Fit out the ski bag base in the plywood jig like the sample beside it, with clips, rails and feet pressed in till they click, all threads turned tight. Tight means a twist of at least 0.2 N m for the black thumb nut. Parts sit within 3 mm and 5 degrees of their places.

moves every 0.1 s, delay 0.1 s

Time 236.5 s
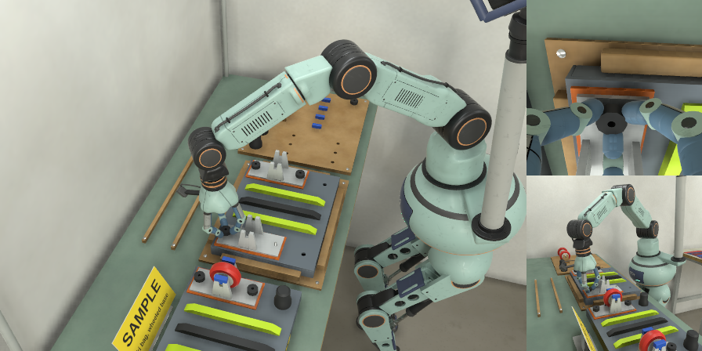C543 R475754478513599495574493566019t500481646i513509645m484508647e543658507

R500499500501513499500
Rt500517492i484487490m518487488
hold
hold
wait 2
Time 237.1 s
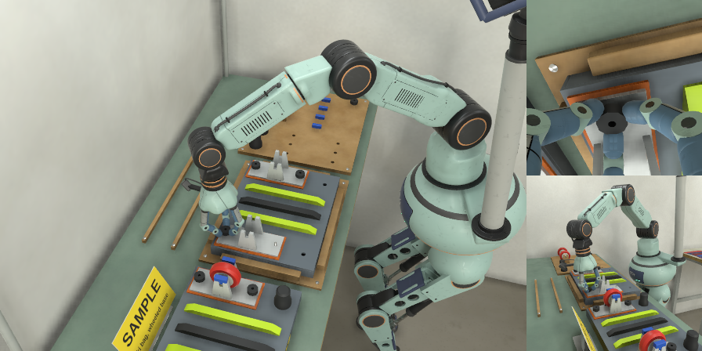C543 R476754478513599495585491552019t500481646i513509646m484508647e543658507

R500498500
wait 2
Rt500513494i488490493m514490492
Rt500504498i496496498m505497498
Rt500499500i501500500m499500500
Rt500497500i503501500m497501500
Rt500496500i503502500m496502500
hold
Rt500499500i503502500m498502500
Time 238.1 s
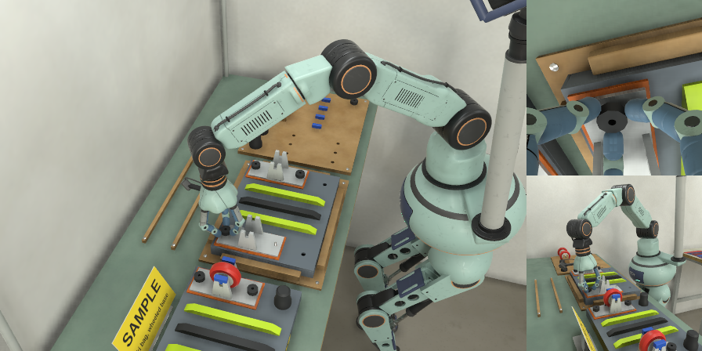C543 R475753478513599495585491552026t500478646i516510646m481510647e543658507

Ri503501500
R500501500500497500500i503501500
R500501500498483501500t500499500
R499500500496467502500
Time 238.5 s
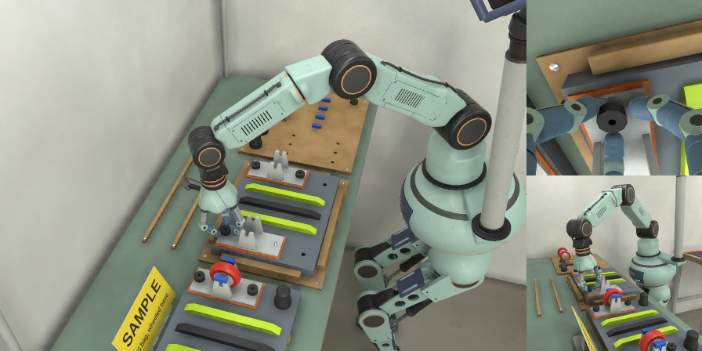C543 R475753478513599495584491553030t500477646i519512647m480511647e543658507

R499499500494454502500
R500500500493447502500
R500500499493444502500
R500500499493444502500
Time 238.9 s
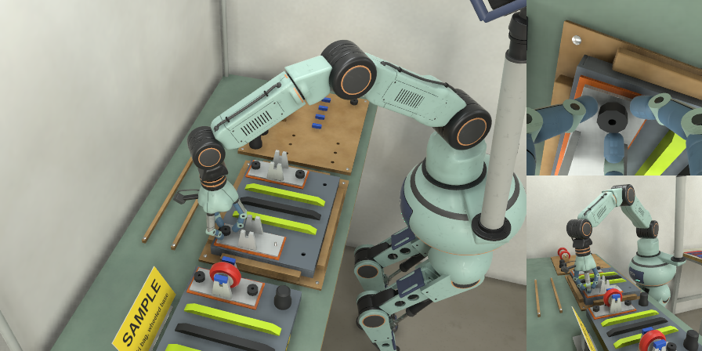C543 R475753478513599495536500593032t500476646i520512647m480512647e543658507

R500500500492443502500
R500500500492442502500
R500500500492443502500
R500500500492444502500
